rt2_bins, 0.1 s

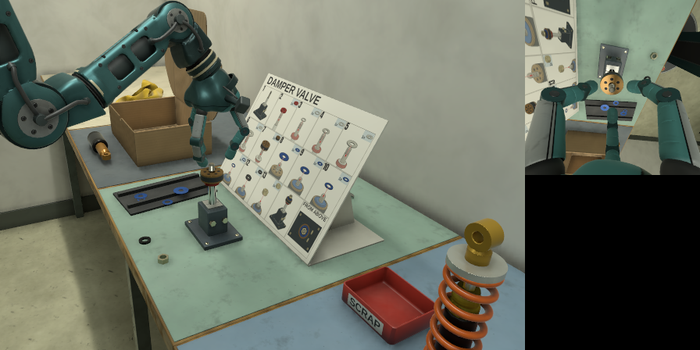R 452 66 180, -1 4 -100, -93 35 3, 51, tips 0 -34 152, 29 17 153, -30 17 153. Base. Camera 128 -654 501, 47 77 -42, 86 -51 3

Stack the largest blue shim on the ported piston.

0 128 128 129 128 128 128 166 128 128 128 129 128 128 128 128 128 128 128 128
